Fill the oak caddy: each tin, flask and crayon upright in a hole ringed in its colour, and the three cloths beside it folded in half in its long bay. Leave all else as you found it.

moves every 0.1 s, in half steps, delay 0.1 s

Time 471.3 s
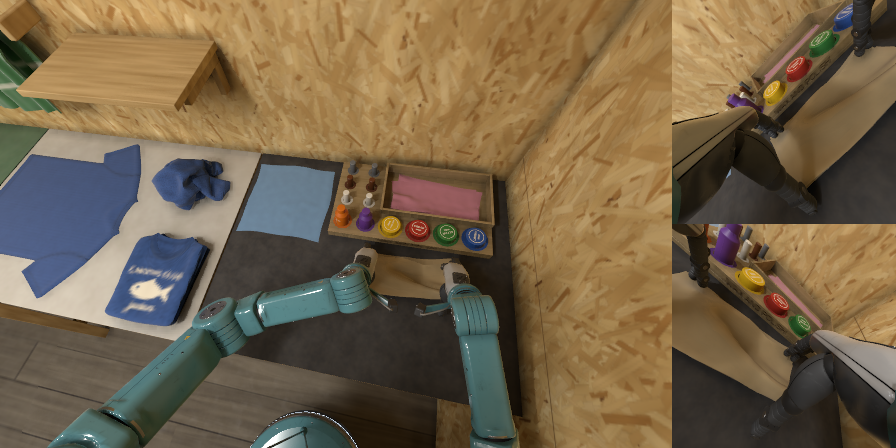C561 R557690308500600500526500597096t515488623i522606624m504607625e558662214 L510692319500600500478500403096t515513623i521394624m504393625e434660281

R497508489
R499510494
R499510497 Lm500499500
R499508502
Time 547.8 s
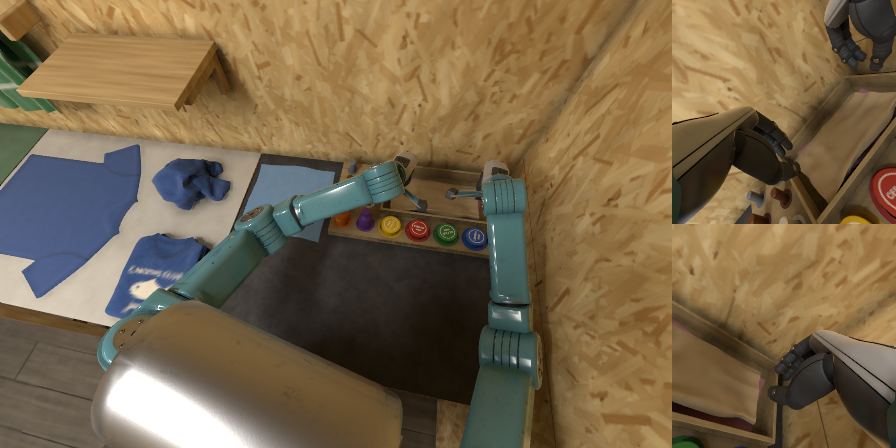C561 R581664365508598519542479588020t515529624i521565625m504565625e569651268 L534664373508598519460521411020t515470624i521436625m504436625e451646329

B489534533
B485545543
L496498500 B483552550
B482553552
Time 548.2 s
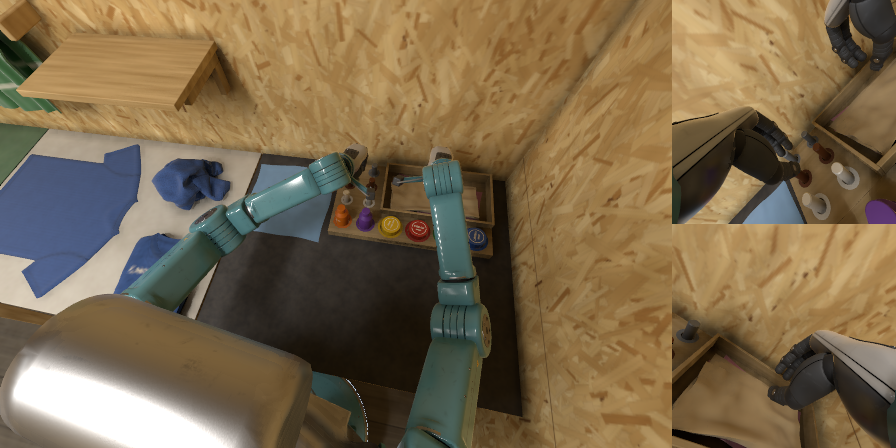C561 R541664381506598520531479593020t515529624i521565625m504565625e542651283 L493664383506598520471521407020t515470624i521436625m504436625e417646329

B483550549
R501498498 B486544542
B489533532
B493519520
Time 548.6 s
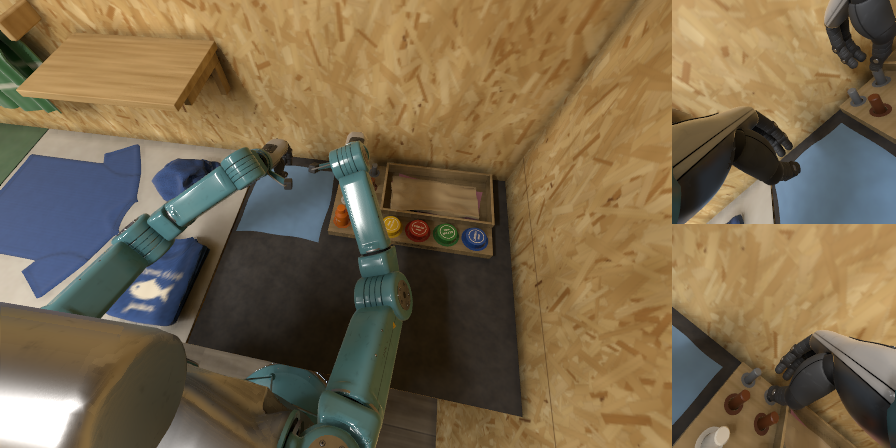C561 R497664392504598520518479596020t515529624i521565625m504565625e512651295 L450664387504598520484521404020t515470624i521436625m504436625e382646324

hold
hold
hold
hold
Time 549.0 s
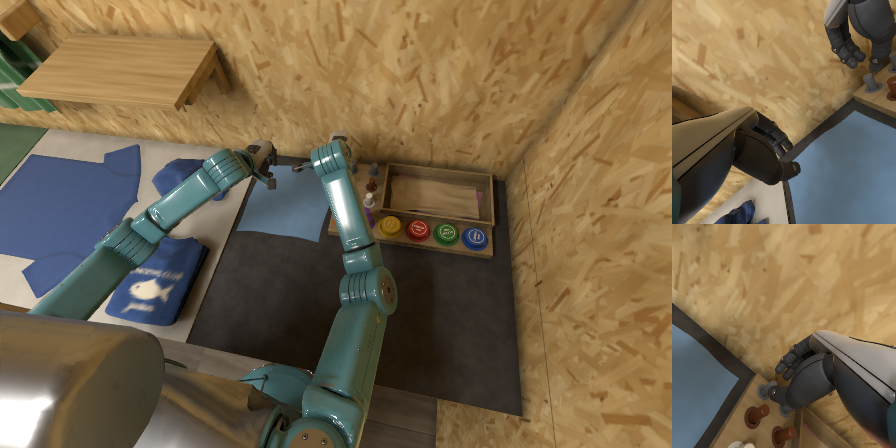C561 R495664393503598520517479596020t515529624i521565625m504565625e509651296 L447664387503598521485521403020t515470624i521436625m504436625e379646323

hold
hold
hold
R486506491t500495500i500505500m500505500 L487506501t500505500i500496500m500495500
R473512483497502501500t500489500i500510500m500510500 L475512503497500501500t500510500i500490500m500490500
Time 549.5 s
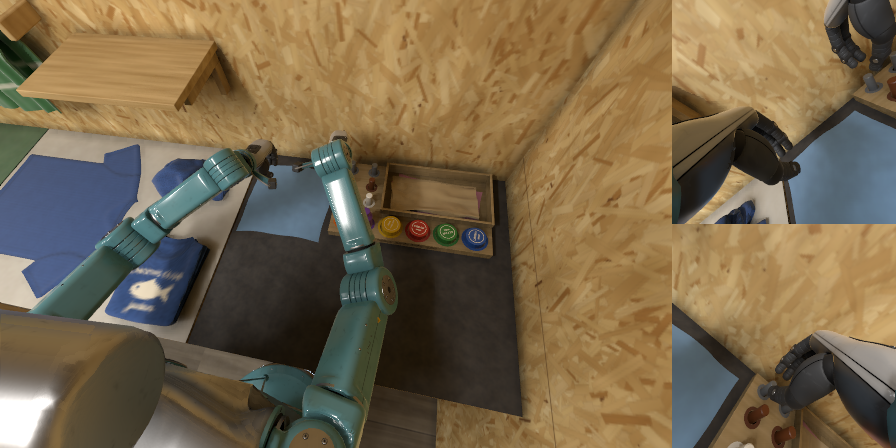C561 R495664393503598520517479596020t515529624i521565625m504565625e509651296 L447664387503598521485521403020t515470624i521436625m504436625e379646323

R466514479496502500500t500484500i500515500m500515500 L469518504t500515500i500485500m500485500
R468516480496502500500t500484500i500515500m500515500 L469518504496502500500t500516500i500484500m500484500
R471518482494500501500 L473520502494502501500
R473518483 L473518502
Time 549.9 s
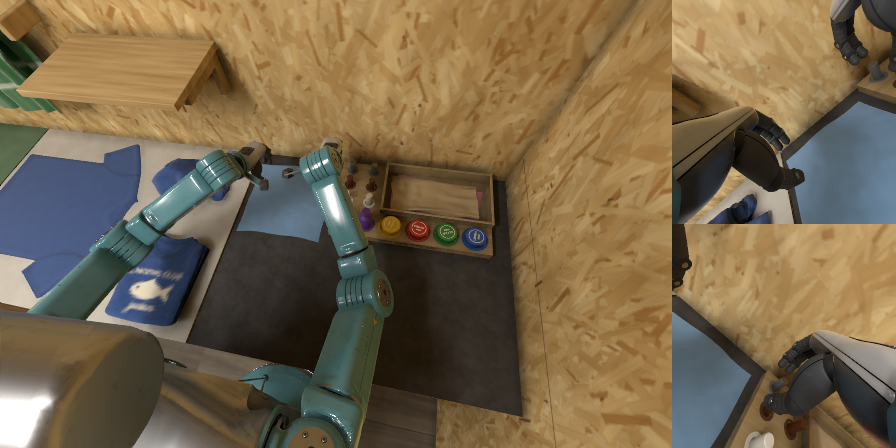C561 R488667388504598518518481597050t515515624i521579625m504580625e507654294 L441667388503598519484519403048t515485624i521421625m504421625e374648322

R477520483497500501500 L476520501497500501500
R479520484497502501500 L478520501496500500500
R481520486494502501500 L483520501494502501500
R482522487494500501500 L483522501
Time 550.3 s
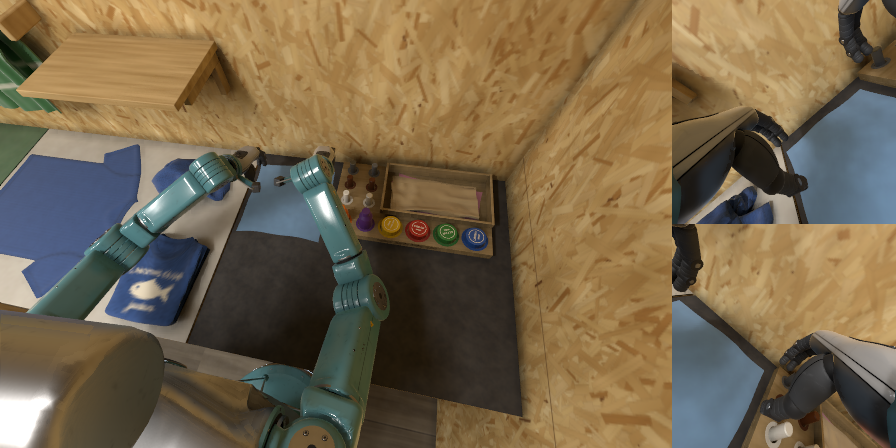C561 R483671385503599516519484597060t515509624i521584625m504584625e505657293 L436671388503599516484516403060t515490624i521416625m504416625e370650322

R486524489 L483524501497500501500
R488526490496500500500 L486524500496500500500
R489526488494500501500 L487526499494502501500
R489528488494500501500 L487528499494502501500
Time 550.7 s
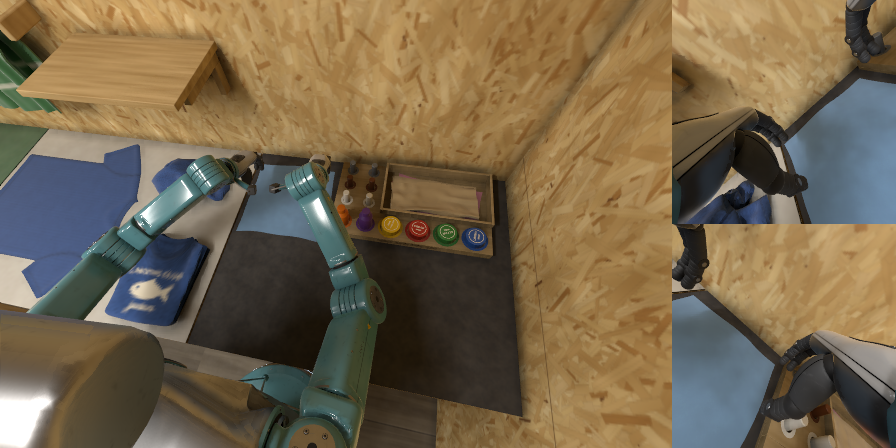C561 R480676382503599512519488597060t515509624i521584625m504584625e504660291 L432677388502599512483512402060t515490624i521416625m504415625e367653320

R490530489494500501500 L487528499494502501500
R493530493 L489528498
R496528495497500501500 L494526498497500501500
R496526495497500501500 L496524500497500501500
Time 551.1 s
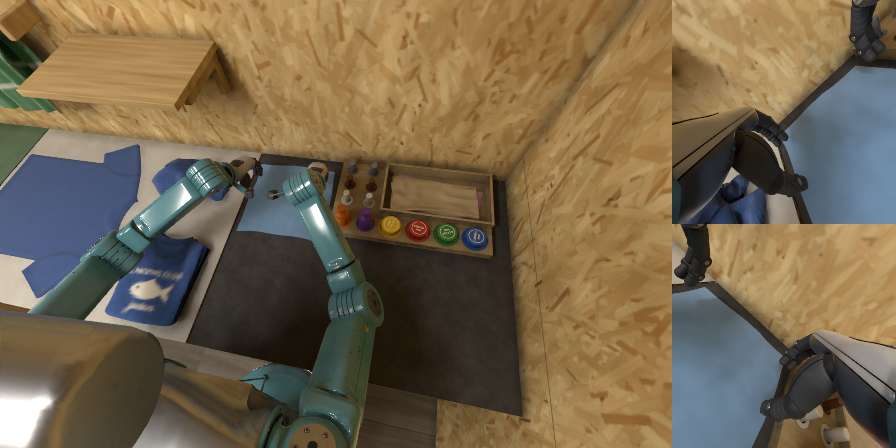C561 R478683380502600509519491598060t515509624i521584625m504584625e503663290 L429683387501600509482509402060t515490624i521416625m504415625e365655319

R498522496497500501500 L497522501
R500520500 L500520500497500501500
R500518500 L500518500
R500516500 L500516500
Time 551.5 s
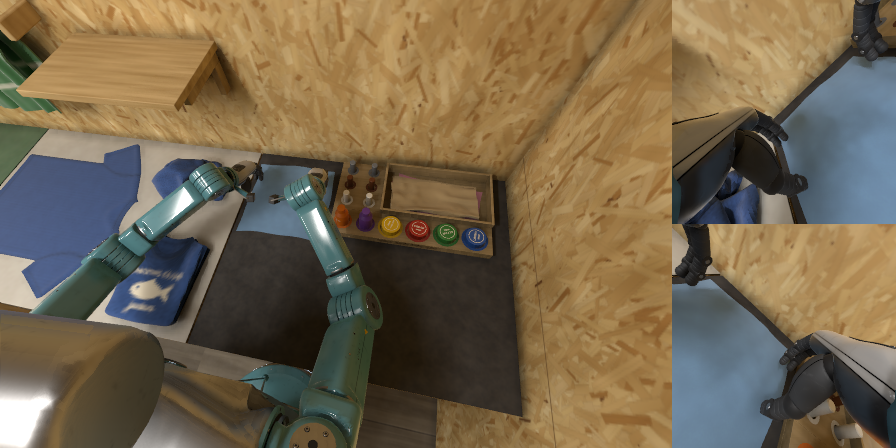C561 R477687379501600507519492598060t515509624i521584625m504584625e502664289 L429687387501600507482507402060t515490624i521416625m504415625e365656318

R500514500 L500516500
R500514500 L500514500
hold
L500502500
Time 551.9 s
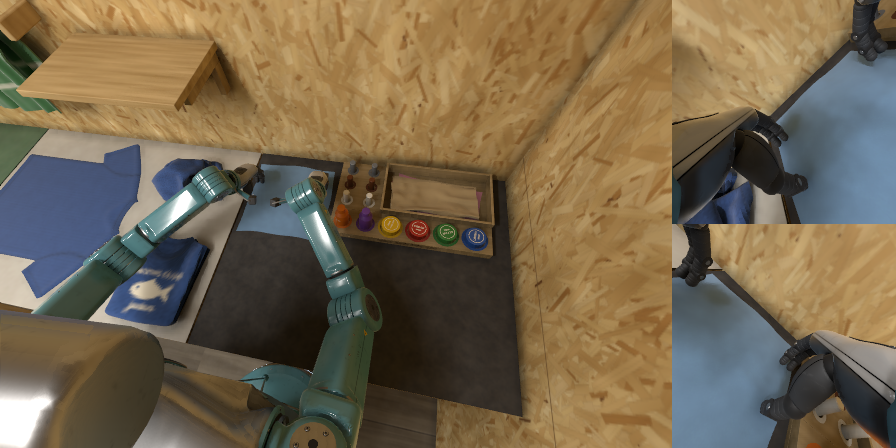C561 R477690379501600507519492598060t515509624i521584625m504584625e502665288 L429690387501600507482507402060t515490624i521416625m504415625e365657318

hold
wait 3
L502500501
hold
hold
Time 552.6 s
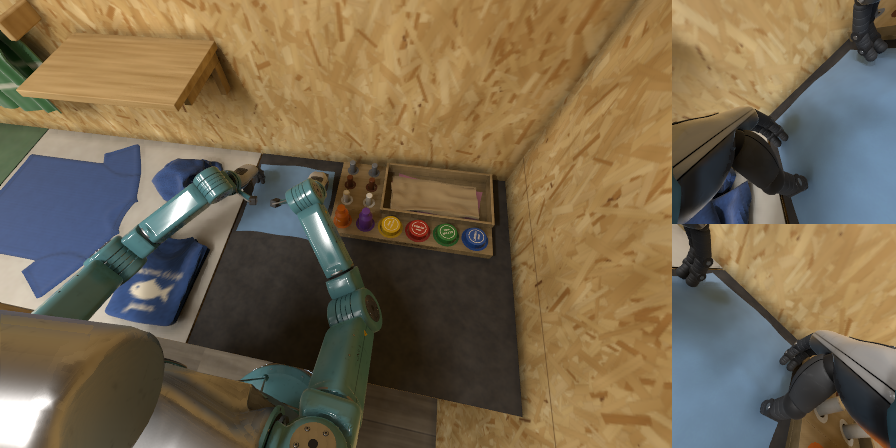C561 R477690379501600508519492598060t515509624i521584625m504584625e502665288 L429690388501600507482507402060t515490624i521416625m504415625e366657318

hold
R500502500 L500502500
R500504500 L500504500
R500506500497500501500 L500506500
R500506500 L500506500
R500506500500500500500 L500506500e496496502
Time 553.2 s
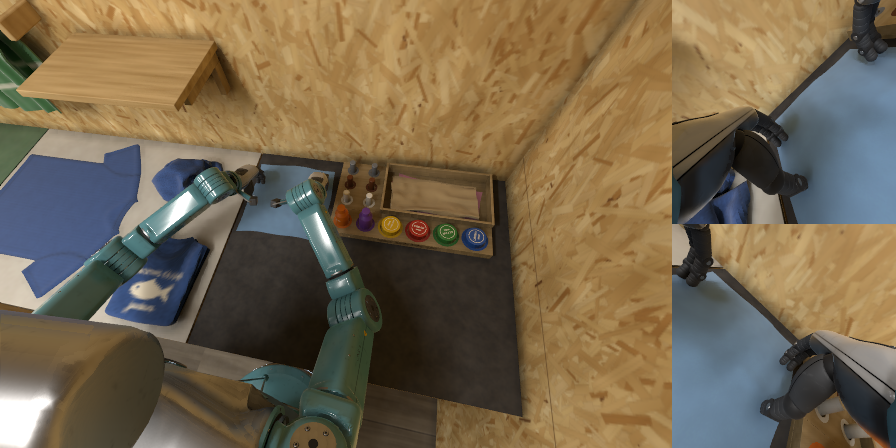C561 R477691379501600506519493598060t515509624i521584625m504584625e502665288 L429691388501600507482507402060t515490624i521416625m504415625e366658317

L500506500
hold
hold
R502504504 L501506503
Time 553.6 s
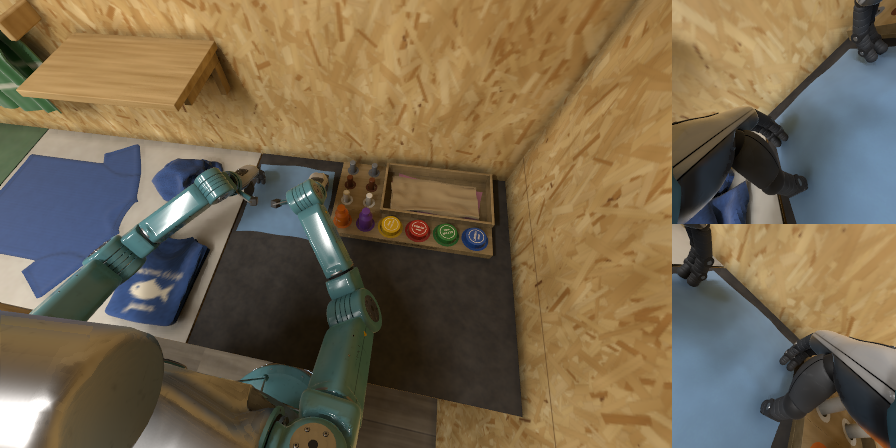C561 R477692379501600507519493598060t515509624i521584625m504584625e502665288 L429691388501600507482507402060t515491624i521416625m504415625e365657318

R503504507 L501504506
R502504508 L502504508
R502504508t500502501 L501504510
R503504511 L501504510
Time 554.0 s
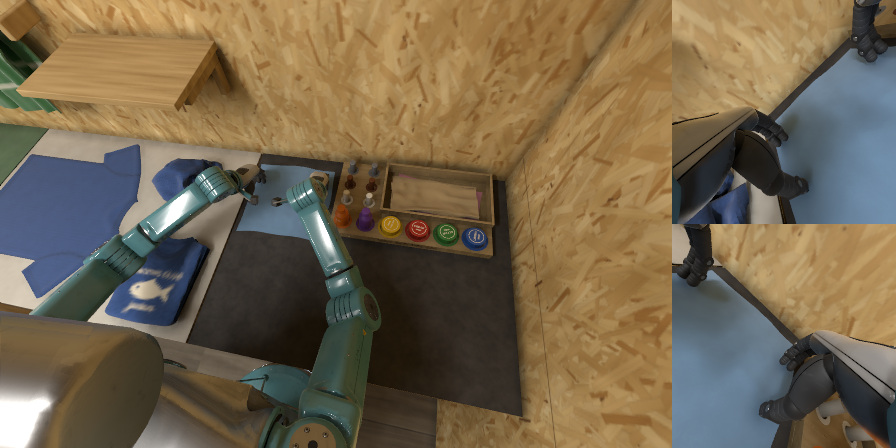C561 R478692380501600506519493598064t515505624i521584625m504584625e501665289 L430691389501600507482507402063t515494624i521416625m504415625e366656318

R503504511t500505501 L501504513t501496500
R503504514t500507500 L503504514t501494500
R503504514t500509500 L503504514
R503506514t500509500 L500504514t501493500
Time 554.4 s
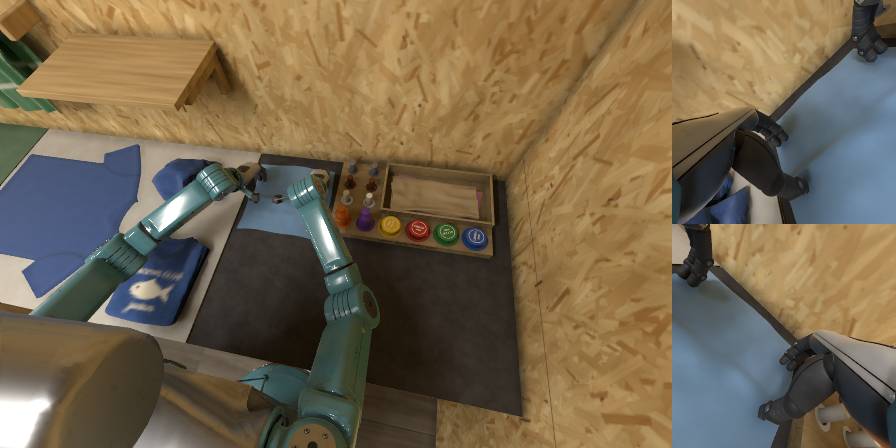C561 R478691382501600506519494598063t515506625i521584625m504584625e501663290 L430692391501600507482507402063t515494624i521416625m504415625e368656319

R503504514t500508500 L500504514
R503504514t501508500 L502504515t501493500
R504506517t501508500 L502504515
R502506515 L502504515
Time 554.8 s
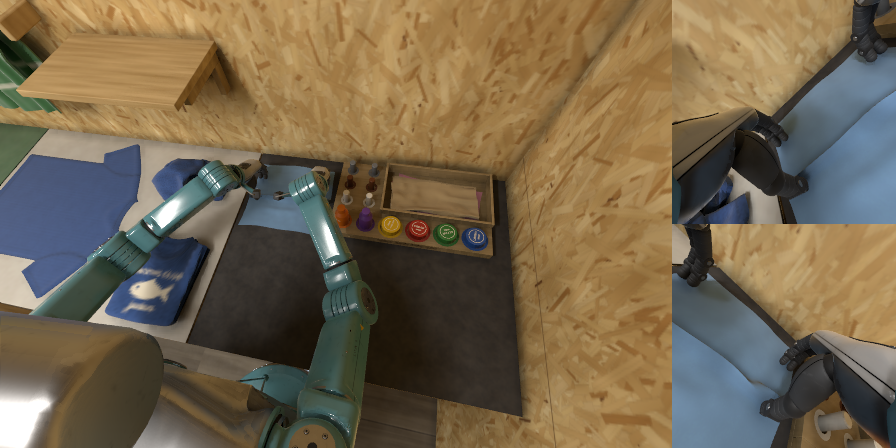C561 R478692385501600506519494598061t515508625i521584625m504584625e500662291 L431692393501600506482506402061t515492624i521416625m504415625e369655319

R503504514 L502504515t500494500
R503504514 L501504513
R501506513t500506499 L501504513
R503504511 L501504513t500494500
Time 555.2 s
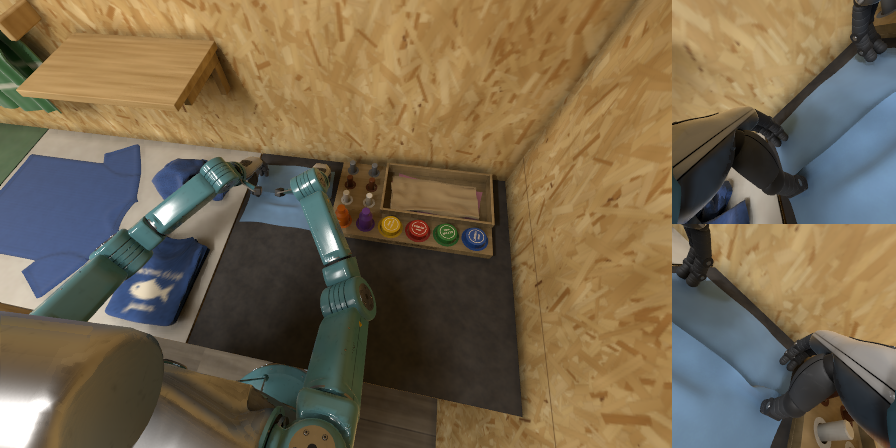C561 R479692387501600506519494598059t515510625i521584625m504584625e499660293 L431692395501600506482507402060t515491624i521416625m504415625e371653320

R504504509 L501504510t500494501
R504504509 L501504510
R502504508t500502500 L499504509
Rt500501500 Lt501494500
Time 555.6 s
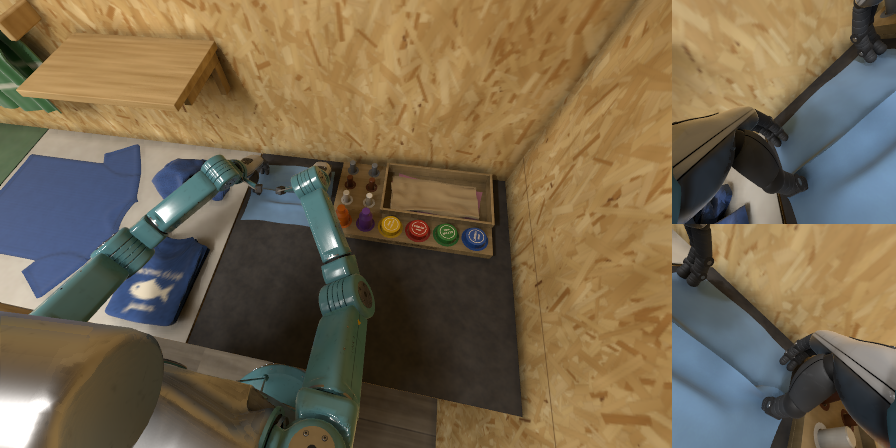C561 R479692389501600507519493598056t515513624i521584625m504584625e498659294 L431691397501600506482507402060t515490625i521416625m504415625e373652320

Rt500501500 L500506504
R501504503t500501500
Rt500500501
Lt500495499
R499502502t500500501 L500502504
R500496500 L499498502
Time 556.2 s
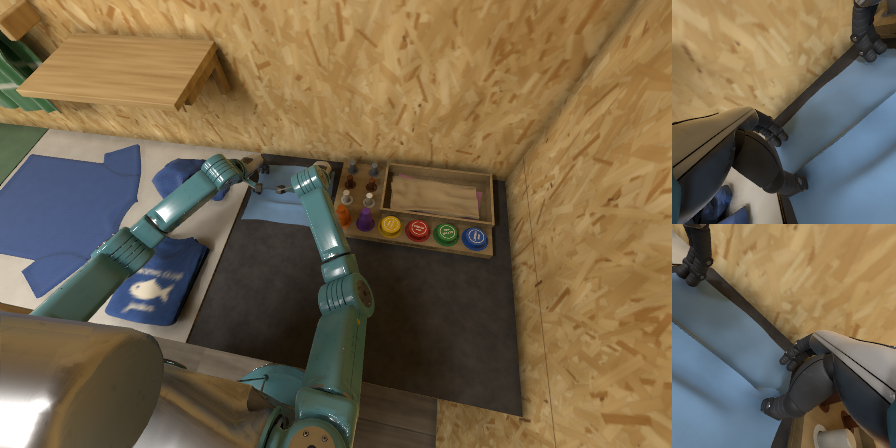C561 R479691389501600507519493598058t515511624i521584625m504584625e498658294 L431691397501600506482506402060t515490625i521416625m504415625e373652321

R500492500t500499500 L500492500
R499490497 L499490497t500501500
R499490494 L498490496t500504500
R500492493t500499499 L497492493
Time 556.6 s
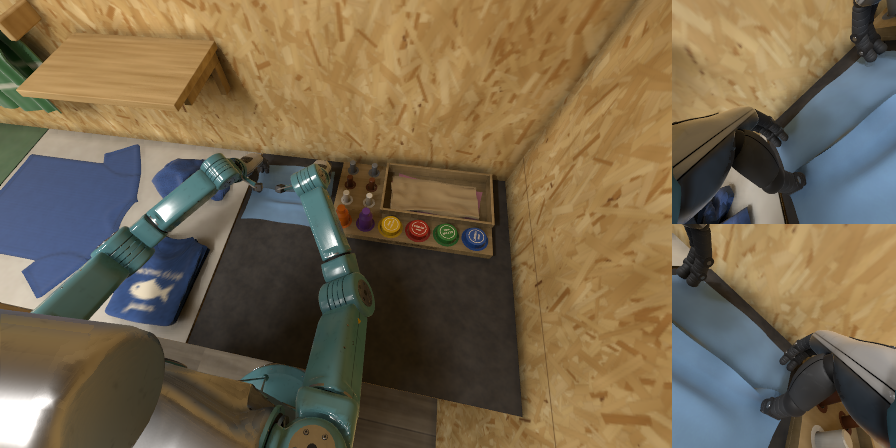C561 R479690389501600507519493598059t515511625i521584625m504584625e498658294 L431690397501600507482507402056t515486624i521416625m504415625e373652321

R499494490t500499500 L496494491
R497496486t500499500 L496496488
R496498488 L497498489
L500500493
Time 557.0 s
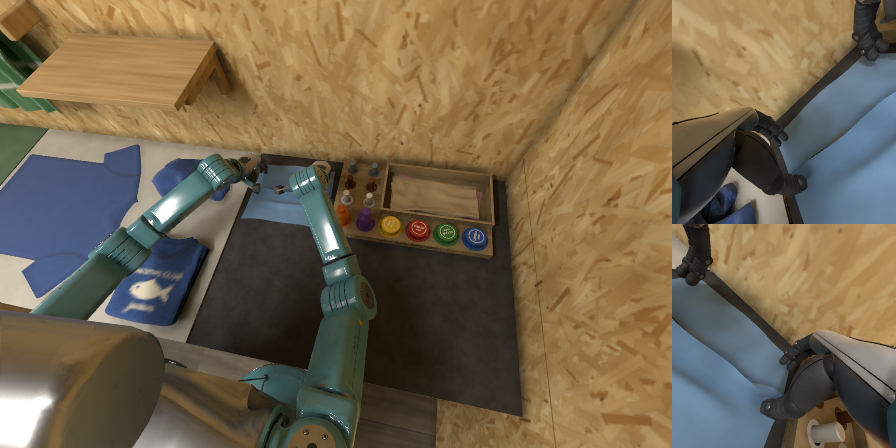C561 R479689387501600507519493598060t515509624i521584625m504584625e499659293 L431689396501600507482507402059t515490624i521416625m504415625e371653320

hold
hold
R500500500
Rt500502500i500496501m500497501 L498500499t500496500i500503500m500503500
R502504494497500501500t500505500i500494501m500495501 L498504496497500501500t500494500i500506500m500505500
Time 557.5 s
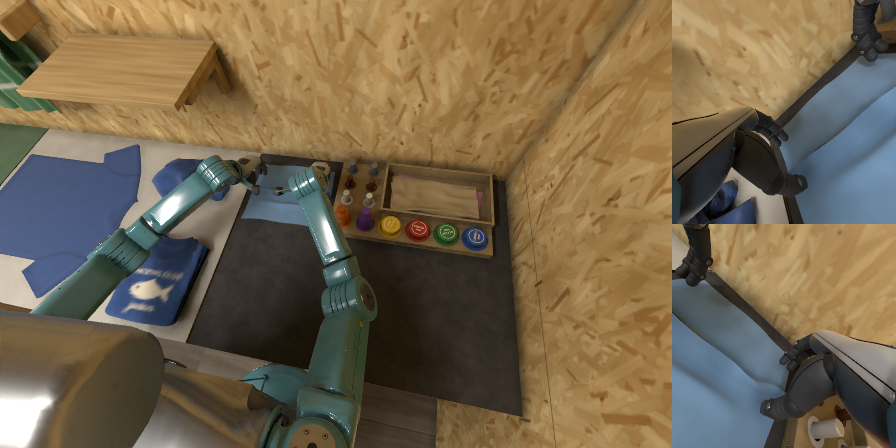C561 R479689386501600507519493598060t515509624i521584625m504584625e500660293 L431689395501600507482507402059t515490624i521416625m504416625e370653320

R505508489m500495500 L494508494496500500500
R505508489497500501500t500504500i500495500m500495500 L494508491496500500500t500495500i500505500m500505500
R504506490494500501500t500504500i500494500m500494500 L494508491496500502500i500505500m500505500
R503506492t500504500i500494500m500495500 L497506493496500502500t500497500i500505500m500505500
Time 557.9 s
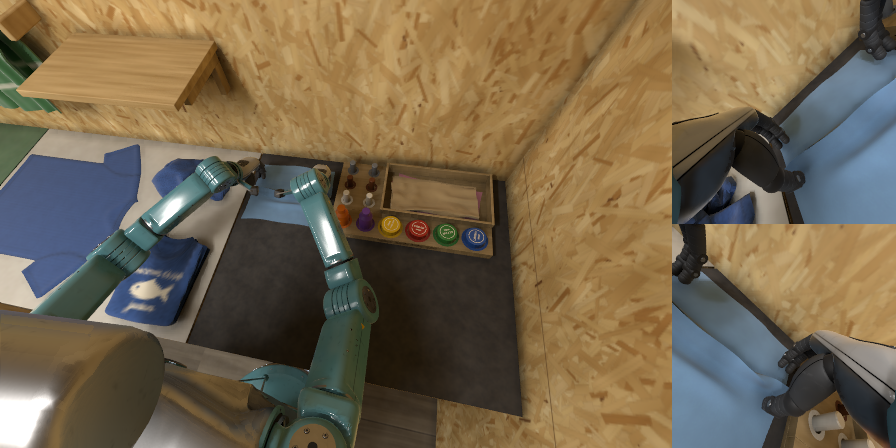C561 R479690384501600505519495598048t515514625i521577626m504578625e500661292 L429690393501600504482505402047t515484624i521423625m504422625e369654320

R502506494497500501500t500504500i500494500m500494500 L498506496t500497500i500504500m500505500
R500504496497500501500t500504500i500493500m500494500 L499504497498500499500t500497500i500504500m500505500
R501502498t500504500i500493500m500495500 L498502499498500499500t500496500i500504500m500505500
R500502500t500505500i500493500m500494500 L500502500i500504500m500505500
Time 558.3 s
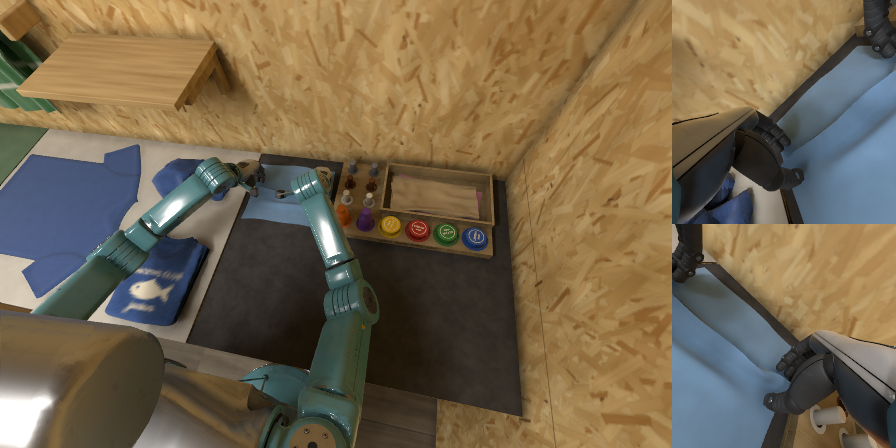C561 R480691383500600502519498598036t515519625i521569626m504571626e501661292 L429691392501600503482503402037t515480624i521428625m504428625e369654320

Rt500505500i500493500m500494500 L500502500499500502500t500496500i500504500m500505500
Rt500505500i500493500m500494500 Li500504500m500505500
Rt500505500i500493500m500494500 Lt500496500i500504500m500505500
Rt500505500i500493500m500494500 Lt500496500i500504500m500505500
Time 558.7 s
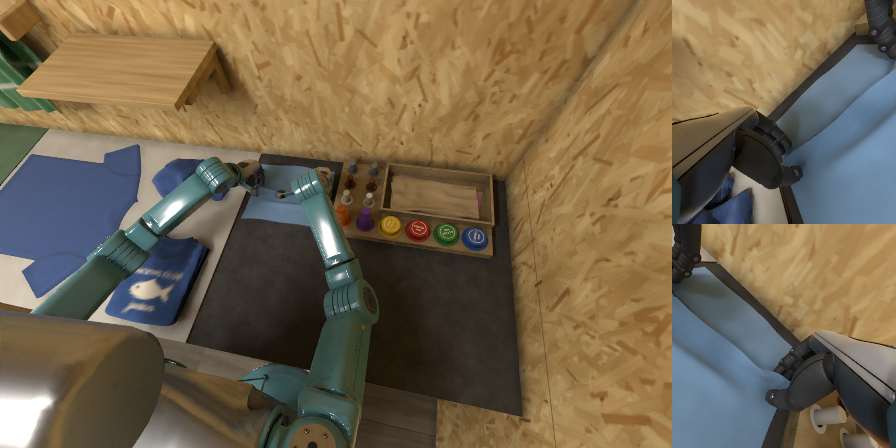C561 R480691383500600502519498598022t515524625i521560626m504564626e501661292 L429691392500600502482502402028t516476624i521433625m504434625e369654320

Rt500506500i500493500m500494500 Li500504500m500505500
Rt500506499i500493499m500494499 Lt499496500i500504500m500505500
Rt500506500m500494500 Lt499496500i500504500m500505500
Rt500505500i500495499m500495500 Lt500496500i500504500m500505500
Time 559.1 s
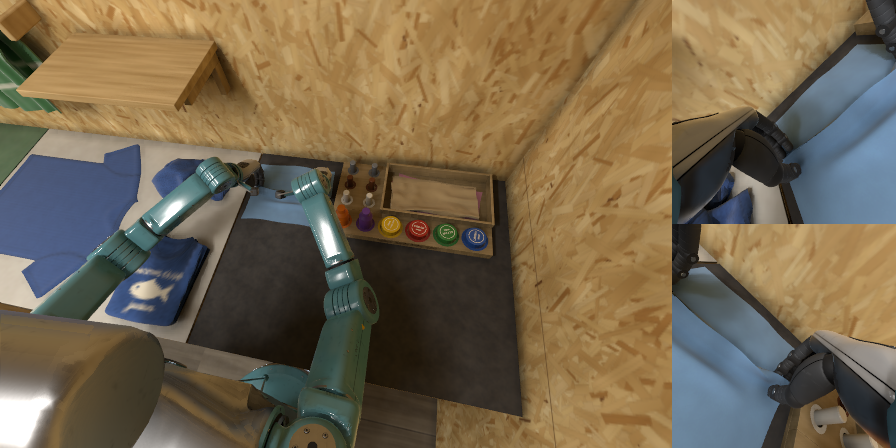C561 R480691383500600502519498598006t515532624i522551626m504555625e501661292 L429691392500600502481502402016t515471624i521439625m504441625e369654320

Rt500504500i500495499m500495500 Lt500496500i500504500m500505500
Rt500505500m500494500 Lt500496500i500504500m500505500
Rt500506500m500494500 Lt500496500i500504500m500505500
Rt500507499 Lt500496500i500505500m500505500
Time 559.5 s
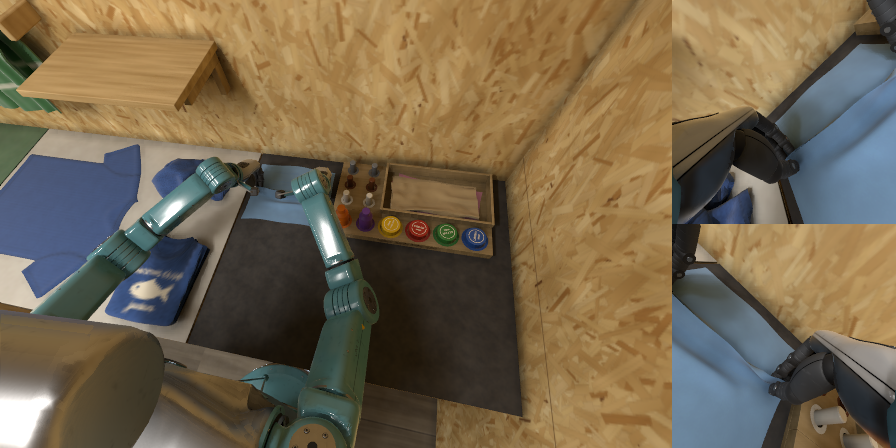C561 R480691383500600502519498598000t516534625i522549625m504549626e501661292 L429691392500600502481502402006t515467624i521443625m504447625e369654320

Rt500508498i499494498m500497498 Lt500496500i500505500m500505500
Rt501519494i498488495m501493496 Lt500496500i500505500m500505500
Rt503528488i497482491m501490494 Lt500495500i500505499
Rt503531486i496480490m501489494 Lt500494500i500506499
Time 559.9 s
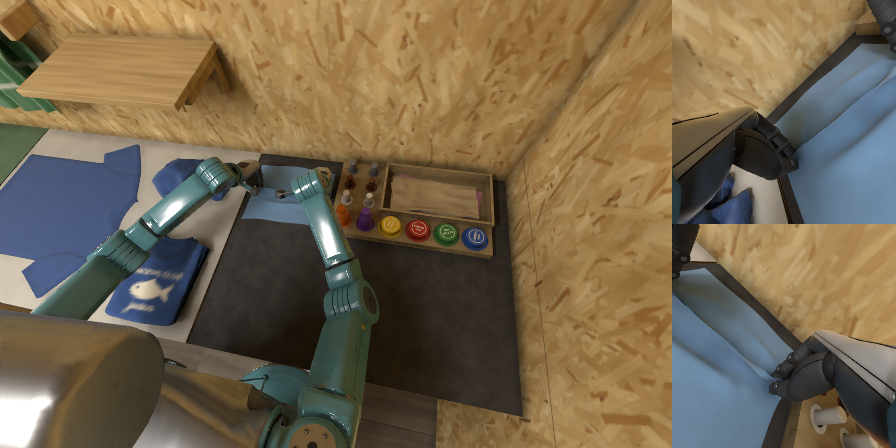C561 R480691383500600502519498598000t515536625i523549625m504548626e501661292 L429691392500600502481502402001t515465625i521448626m504451627e369654320

Lt500496499i500502499
Lt501485495i499509496m500506496
Lt502475490i498516493m501510494
Lt503469486i498521491m501512493
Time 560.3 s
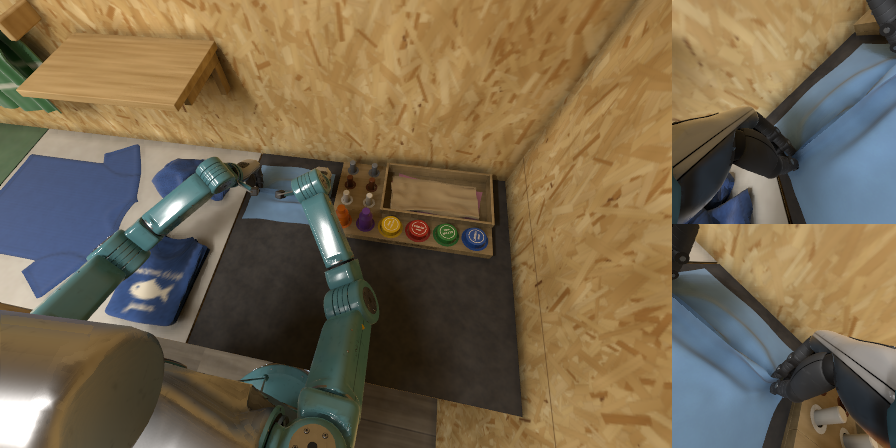C561 R480691383500600502519498598000t514536625i521549625m504547625e501661292 L429691392500600502481502402000t515464625i521449625m504451626e369654320

hold
hold
hold
Li499519491
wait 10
R500498500 L500498500
R501494498 L498494499
